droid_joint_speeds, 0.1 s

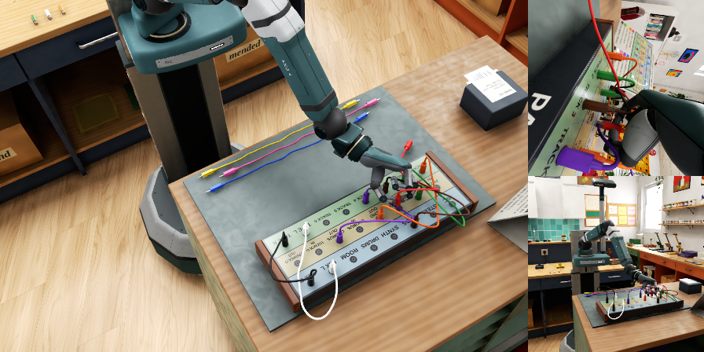R joints -28 58 90 -38 -62, 724 321 100, 83 -17 -54, 29 94 16, 1, tips 18 34 107, 20 55 110, 7 45 63. Torso joints 706. Base. Camera 1245 -135 1147, -56 16 -81, 38 92 -7

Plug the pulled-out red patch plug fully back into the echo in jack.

[0.00, 0.02, 0.02, -0.04, 0.00, 1.00, -0.010, 0.007, -0.006, 0.000, 0.000, 0.000, 0.000, 0.000, 0.000, 0.000, 0.000, 0.000, 0.00]
